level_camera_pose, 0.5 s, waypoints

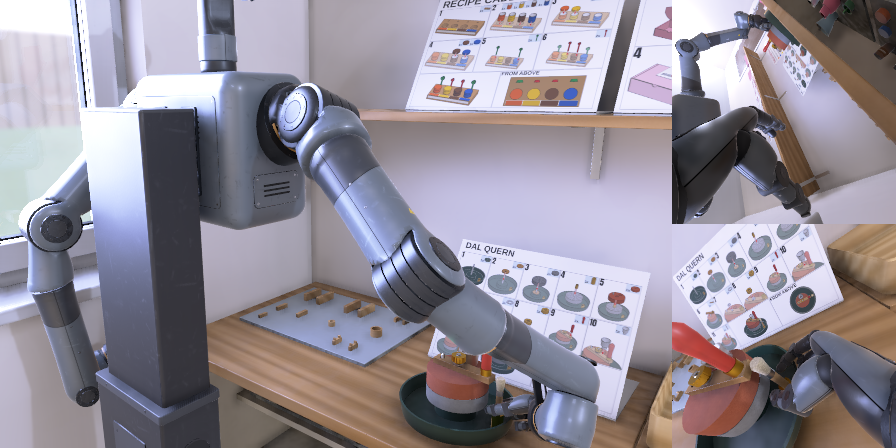R 305 565 907, -60 44 67, 80 26 54, 15, tips 17 25 123, 25 68 125, 6 44 73, -13 41 65. L -374 500 1177, 33 -32 89, -89 22 41, 96, tips 17 13 122, 29 -106 123, 6 -107 125, -18 -107 121. Base. Camera 614, 0 23 97, 100 0 0
R576641477440544567580526554015t500500500i500500500m500500500r500500500 L407625544533468589411522541096t500500500i500500500m500500500r500500500 B500500500

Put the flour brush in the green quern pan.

R578640475440544567580526554015m500501502r500499502
